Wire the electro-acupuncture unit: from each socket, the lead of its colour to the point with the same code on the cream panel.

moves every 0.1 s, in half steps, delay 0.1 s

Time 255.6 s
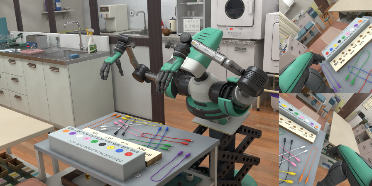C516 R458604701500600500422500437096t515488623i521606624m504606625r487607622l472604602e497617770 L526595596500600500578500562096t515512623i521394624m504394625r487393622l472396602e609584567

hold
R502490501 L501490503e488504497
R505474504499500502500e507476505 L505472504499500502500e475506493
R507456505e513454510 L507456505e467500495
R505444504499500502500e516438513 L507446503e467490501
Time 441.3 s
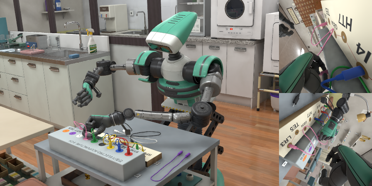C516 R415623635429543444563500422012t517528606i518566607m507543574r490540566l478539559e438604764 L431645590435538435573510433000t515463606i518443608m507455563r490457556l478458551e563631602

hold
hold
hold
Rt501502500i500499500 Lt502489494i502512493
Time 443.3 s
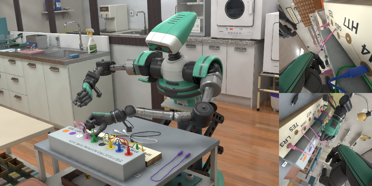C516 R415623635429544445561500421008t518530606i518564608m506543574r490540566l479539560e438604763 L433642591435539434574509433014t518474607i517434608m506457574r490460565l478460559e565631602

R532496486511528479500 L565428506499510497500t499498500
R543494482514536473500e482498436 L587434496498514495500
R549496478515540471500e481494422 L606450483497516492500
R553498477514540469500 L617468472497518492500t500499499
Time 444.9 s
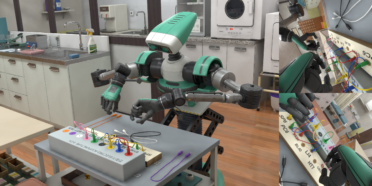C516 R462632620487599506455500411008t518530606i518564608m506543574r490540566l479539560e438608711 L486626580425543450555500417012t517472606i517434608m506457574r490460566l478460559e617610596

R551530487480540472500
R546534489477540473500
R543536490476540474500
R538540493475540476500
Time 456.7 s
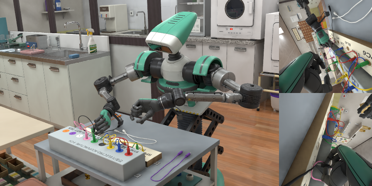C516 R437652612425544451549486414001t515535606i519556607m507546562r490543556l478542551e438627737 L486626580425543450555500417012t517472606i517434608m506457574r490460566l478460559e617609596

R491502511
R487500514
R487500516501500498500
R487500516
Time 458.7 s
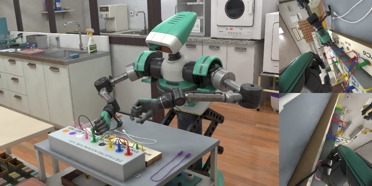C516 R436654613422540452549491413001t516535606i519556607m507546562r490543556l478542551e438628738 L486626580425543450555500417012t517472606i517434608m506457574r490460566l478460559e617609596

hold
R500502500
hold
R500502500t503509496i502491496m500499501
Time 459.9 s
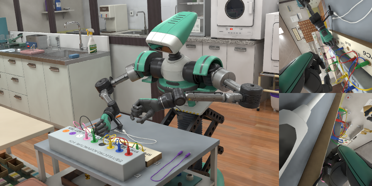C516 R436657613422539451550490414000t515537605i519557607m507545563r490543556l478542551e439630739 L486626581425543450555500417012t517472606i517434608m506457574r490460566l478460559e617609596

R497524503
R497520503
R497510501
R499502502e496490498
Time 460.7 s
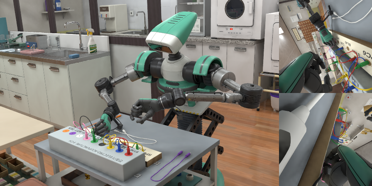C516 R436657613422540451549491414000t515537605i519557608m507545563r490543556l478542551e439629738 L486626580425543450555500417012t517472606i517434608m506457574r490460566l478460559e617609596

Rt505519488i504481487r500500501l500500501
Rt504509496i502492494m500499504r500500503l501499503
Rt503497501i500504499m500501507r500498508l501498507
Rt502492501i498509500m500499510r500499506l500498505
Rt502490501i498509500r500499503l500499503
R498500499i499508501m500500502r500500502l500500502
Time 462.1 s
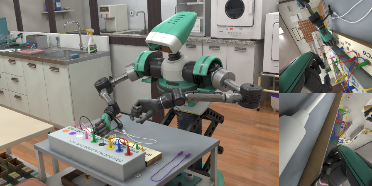C516 R437657614422541452549491413001t518536604i519560606m507543571r490541562l479540556e439629739 L486626580425543450555500417012t517472606i517434608m506457574r490460566l478460559e617609596

R512434533505506489500t499489503i498508503r500500502
R502420546512512477500t499496501i499503501r500500501l500500501
R489414561519518467500
R482416573521522461500t500502499i500499499
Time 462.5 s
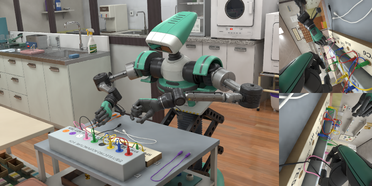C516 R438643623425552459543491410014t517527607i517567608m507543574r490540565l479539559e436621743 L486626580425543450555500417012t517472606i517434608m506457574r490460566l478460559e617609596

R476422586521524457500i500499499
R470426594517524455500
R463432600515524456500e509444569
R460436603512524457500
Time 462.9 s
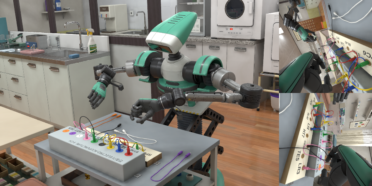C516 R433628642440577480525494403012t517528606i517566608m507543574r490540566l478539559e435608753 L486626580425543450555500417012t517472606i517434608m506457574r490460566l478460559e617609596

R459442604510524456500
R458444606510524456500
R455448609508524456500
R453450608505526454500
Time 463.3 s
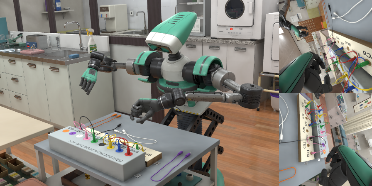C516 R425616665464593495506497400012t517528606i517566608m507543574r490540566l478539559e440600768 L486626580425543450555500417012t517472606i517434608m506457574r490460566l478460559e617609596

R454456602503528453500
R457462595500526454500
R465472576499522462500
R476482551499516473500
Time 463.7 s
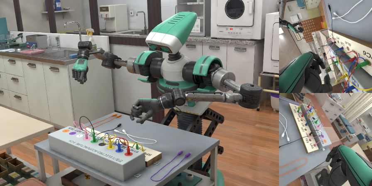C516 R417608686496600499487499401012t517528606i517566608m507543574r490540566l478539559e447596780 L486626580425543450555500417012t517472606i517434608m506457574r490460566l478460559e617609596

R486490527500510485500
R495494511
R498498504501502498500
hold
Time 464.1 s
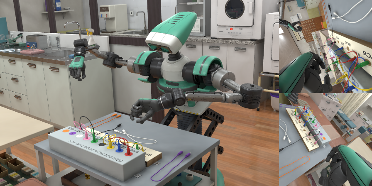C516 R415606691506600499481500402012t517528606i517566608m507543574r490540566l478539559e448595782 L486626580425543450555500417012t517472606i517434608m506457574r490460566l478460559e617609596

hold
R509502495499492497500 L503498482500496500500
R520504489501482494500t500505498i501494498m500500499r500500499l500500499 L507496459500490500500
R537510481500468489500t500501500i500498500m500500501r500500501l501500500 L514494428500482500500
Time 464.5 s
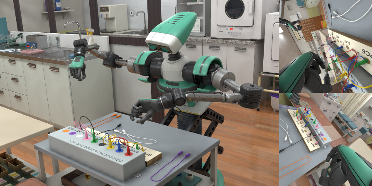C516 R416606690508600499484500401011t517528606i517566608m507543574r490540566l478539559e448596782 L486626578426543449557500418012t517472606i517434608m506457574r490460566l478460559e617609596

R553516473500456485500t501505499i501495499m499500500r500500499 L518492403500478500500e498492499
R564526467501450483500t501511496i502490495m500500498r500500498l500501498 L522492390500476500500e494492498
R572536464502448481500t500500501i500498500m500500501r499500500l500500501 L520492393500476500500e491494496
R578548460504448480500t499496502i499504502m500500501r500500501l500500501 L516494418498480499500
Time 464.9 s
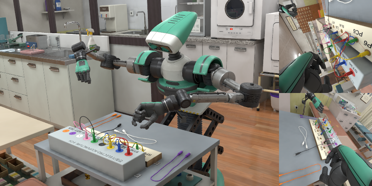C516 R429610684518598504517500401000t518537603i519557604m506543572r490540564l479540558e445597777 L490624557435543438569500428012t517472606i517434608m506457574r490460566l478460559e616608596

R581556459506448481500 L510494446497488501500
R581564459508448482500e472524440 L505498474499494502500
R580572461510448482500t500499500 L503500493500498500500
R574580460511448485500
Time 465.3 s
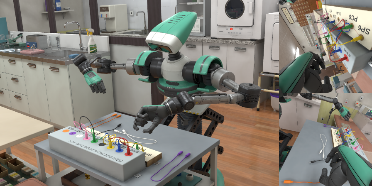C516 R446623676527595518553501415008t517531606i518563608m506543574r490540566l479539560e439602765 L492624546440543433575500434012t517472606i517434608m506457574r490460566l478460559e614608595

R568590464511448485500
R559596469513448486500
R548600475514450489500e494546413
R534596482513454490500e502540420
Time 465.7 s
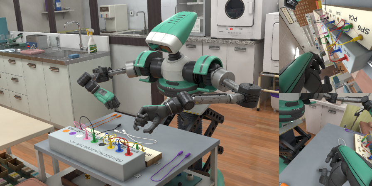C516 R460643670527589537582500443008t517531606i518563608m506543574r490540566l479539560e434611747 L492624546440543432575500434012t517472606i517434608m506457574r490460566l478460559e615608595

R523586488511462494500e507536433
R513562495508476497500
R506538501503490499500 L499500502
R502516501500498500500
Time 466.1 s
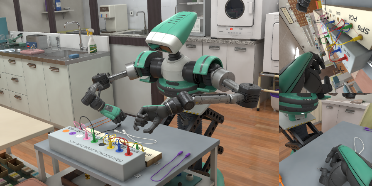C516 R464659668520585550593499463008t517531606i518563608m506543574r490540566l479539560e435619733 L492624546440543432575500434012t517472606i517434608m506457574r490460566l478460559e615608595

hold
hold
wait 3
R498498499
hold
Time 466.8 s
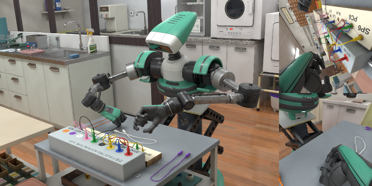C516 R465660668520585549593499464008t517531606i518563608m506543574r490540566l479539560e436620733 L492624546440543432575500434012t517472606i517434608m506457574r490460566l478460559e614608595

R500498500
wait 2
R499508502
R501518503500502500500
R501528503
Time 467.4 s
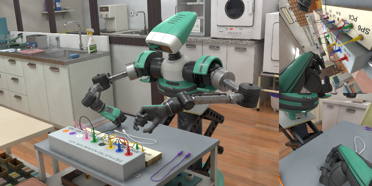C516 R464661668520585549593499464008t517531606i518563608m506543574r490540566l479539560e436620733 L492624546440543432575500434012t517472606i517434608m506457574r490460566l478460559e614608595

R499532502500502500500
R500528500
R502520501
R502512501
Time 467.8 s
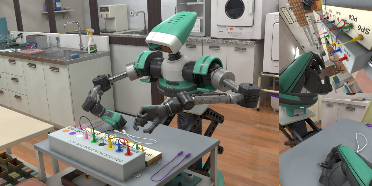C516 R464667668521584549593499462008t517531606i518563608m506543574r490540566l479539560e436622733 L492624546440543432575500434012t517472606i517434608m506457574r490460566l478460559e614608595

R500508500
R500508500
hold
Rt499499501
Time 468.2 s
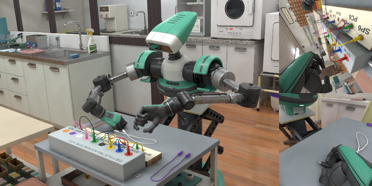C516 R465668668521585549593499462008t518531606i518563607m506543574r490540566l479539560e437623733 L492623546440543432575500434012t517472606i517434608m506457574r490460566l478460559e614608595

hold
Rt499502501i500498501
Rt499504501i500496501
hold
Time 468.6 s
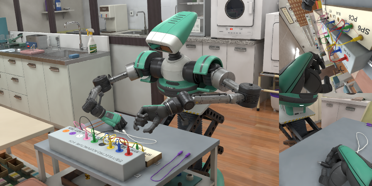C516 R465668668521585549593499462008t518530606i518563607m506543574r490540566l479539560e437623733 L492624546440543432575500434012t517472606i517434608m506457574r490460566l478460559e614608595

Rt499504500i500496500
Ri501496500
Ri501496501
Rt499501499i500498499
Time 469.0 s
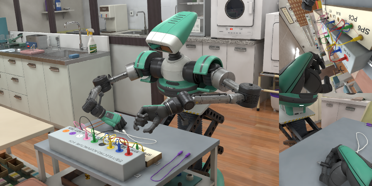C516 R465668668521585549593499462002t519534606i518559607m506543574r490540566l479539560e437623733 L492624546440543432575500434012t517472606i517434608m506457574r490460566l478460559e614608595

Rt500507496i501493496m500500498r500500498l500500498
Rt500513493i502488493m500500497r500500497
R498506504i502488493m500500497l501500497
Rt501513494i502488494m500500497r500500497
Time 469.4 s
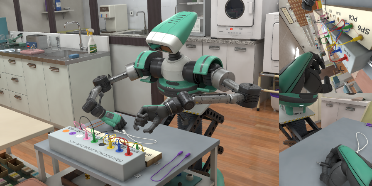C516 R465668668521585548593499462000t519535605i519557607m506543572r490540565l478539558e437623733 L492624546440543432575500434012t517472606i517434608m506457574r490460566l478460559e614608595

Rm500500497r500500497l501501497
Rm500500497r500500497
Rm500500497r500500497l500500498
R499502502m500500497r500501497l500500498
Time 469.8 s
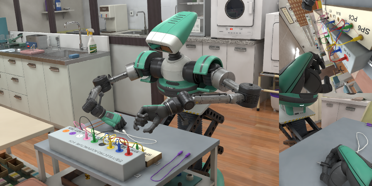C516 R465668668521585549593499462000t518536605i519557607m506543568r490540561l479540555e437623733 L492623546440543432575500434012t517472606i517434608m506457574r490460566l478460559e614608595

R499492502
R499480502m500500497r500501497l500501498
R499468502t500511494i502489494l500501498
R500462500t500507497i501493497m500501498r500501498
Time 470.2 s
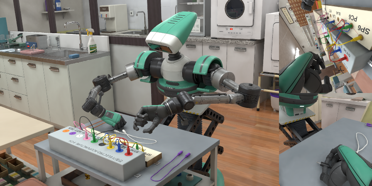C516 R465667668521585549593499462000t518536606i519556607m506543565r490541558l479540553e436622733 L492624546440543432575500434012t517472606i517434608m506457574r490460566l478460559e614608595

R500468500t500505497i501495497l500501499e495482502
R500476500m500501499r499501499
Rm500501499r499501499
hold
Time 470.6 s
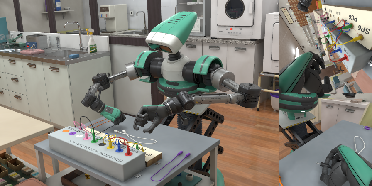C516 R464660668521585549593499462000t518535606i519557607m506544563r490542556l478542551e435619734 L492623546440543432575500434012t517472606i517434608m506457574r490460566l478460559e614608595

hold
hold
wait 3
R500486496492502503500
R499468487484504506500
